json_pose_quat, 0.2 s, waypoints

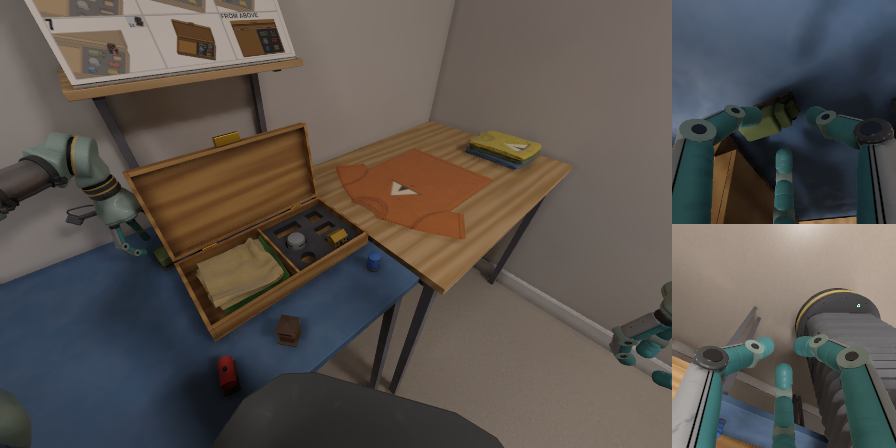R 361 -332 161, 0 0 -100, -87 50 0, 23, tips 0 -20 147, 17 9 146, -17 9 146. L 458 598 60, 8 -13 -99, 40 91 -9, 49, tips 0 32 147, 28 -16 146, -28 -16 147. Base. Head 15 40. Camera 107 23 526, 74 20 -64, 26 -97 0
{"right": {"position": [0.361, -0.332, 0.161], "rotation": [0.001, -0.502, 0.865, 0.001], "gripper": 0.023, "thumb": [0.000, -0.020, 0.147], "index": [0.017, 0.009, 0.146], "middle": [-0.017, 0.009, 0.146]}, "left": {"position": [0.458, 0.598, 0.060], "rotation": [0.054, 0.199, 0.977, -0.057], "gripper": 0.049, "thumb": [0.000, 0.032, 0.147], "index": [0.028, -0.016, 0.146], "middle": [-0.028, -0.016, 0.147]}, "base": [0.000, 0.000, 0.000], "head": [0.261, 0.697]}

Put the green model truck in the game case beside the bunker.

{"right": {"rotation": [0.002, -0.502, 0.865, 0.002], "middle": [-0.018, 0.010, 0.146]}, "left": {"position": [0.456, 0.595, 0.049], "rotation": [0.053, 0.212, 0.974, -0.058], "index": [0.028, -0.017, 0.147]}}
